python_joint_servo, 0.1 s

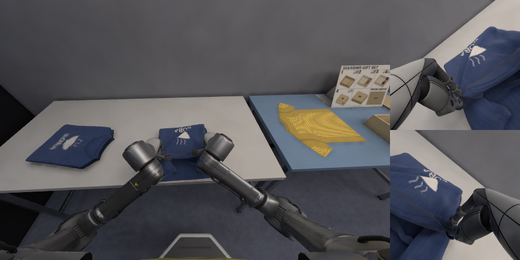R joints 22 16 -46 123 -6 -97 50, 538 -60 82, 9 0 -100, 99 7 9, 0, tips 17 44 134, 26 55 136, 3 48 134, -12 50 131. L joints 13 27 -40 135 -4 -99 53, 499 171 87, 8 0 -100, -99 -7 -8, 0, tips 17 -40 134, 25 -55 136, 4 -52 136, -11 -51 131. Torso joints 747. Base. Head 0 46. Camera 135 1 646, 69 0 -72, 0 -100 0
right.servo_j([0.376, 0.279, -0.811, 2.142, -0.101, -1.694, 0.874])
right.gripper.move(0.000)
right.move_thumb(0.017, 0.044, 0.134)
right.move_index(0.026, 0.055, 0.136)
right.move_middle(0.003, 0.048, 0.134)
right.move_ring(-0.012, 0.050, 0.131)
left.servo_j([0.225, 0.472, -0.701, 2.352, -0.071, -1.729, 0.916])
left.gripper.move(0.000)
left.move_thumb(0.017, -0.040, 0.134)
left.move_index(0.025, -0.055, 0.136)
left.move_middle(0.004, -0.052, 0.136)
left.move_ring(-0.011, -0.051, 0.131)
torso.move(0.747)
base.move(0.000, 0.000, 0.000)
head.move(0.002, 0.804)

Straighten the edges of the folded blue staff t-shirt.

right.servo_j([0.378, 0.277, -0.811, 2.144, -0.100, -1.699, 0.873])
right.move_thumb(0.022, 0.080, 0.114)
right.move_index(0.018, 0.030, 0.124)
right.move_middle(0.005, 0.042, 0.129)
right.move_ring(-0.011, 0.051, 0.131)
left.servo_j([0.225, 0.472, -0.700, 2.354, -0.069, -1.732, 0.916])
left.move_thumb(0.022, -0.079, 0.114)
left.move_index(0.020, -0.032, 0.124)
left.move_middle(0.005, -0.040, 0.129)
left.move_ring(-0.011, -0.052, 0.131)
head.move(0.003, 0.804)
